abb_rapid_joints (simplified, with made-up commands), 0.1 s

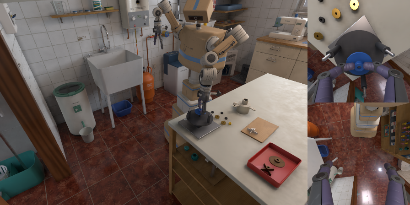R joints 148 0 -108 82 -84 58 76, 336 -84 335, 0 0 -100, 0 100 0, 126, tips 0 -74 146, 0 74 147. L joints -33 127 4 86 -50 31 -2, 365 566 105, 6 -3 -100, 40 92 0, 16, tips 0 18 129, 0 -15 130. Torso joints 465. Base. Camera 898 1208 702, -30 -78 -55, -92 39 -5
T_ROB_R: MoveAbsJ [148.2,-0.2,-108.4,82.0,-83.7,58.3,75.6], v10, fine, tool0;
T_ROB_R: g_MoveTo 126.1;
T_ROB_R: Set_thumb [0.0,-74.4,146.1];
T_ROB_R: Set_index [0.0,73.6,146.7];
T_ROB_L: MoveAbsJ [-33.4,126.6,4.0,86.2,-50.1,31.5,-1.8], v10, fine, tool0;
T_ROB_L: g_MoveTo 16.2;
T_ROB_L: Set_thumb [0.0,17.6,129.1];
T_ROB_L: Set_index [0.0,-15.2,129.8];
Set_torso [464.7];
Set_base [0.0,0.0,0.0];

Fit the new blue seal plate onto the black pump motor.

T_ROB_R: MoveAbsJ [148.3,-0.3,-108.5,81.8,-83.8,58.4,75.5], v10, fine, tool0;
T_ROB_L: MoveAbsJ [-34.5,126.4,4.4,86.1,-49.4,31.1,-1.6], v50, fine, tool0;
T_ROB_L: g_MoveTo 1.1;
T_ROB_L: Set_thumb [0.0,5.8,123.0];
T_ROB_L: Set_index [0.0,4.0,118.4];
Set_base [-0.2,0.0,0.0];
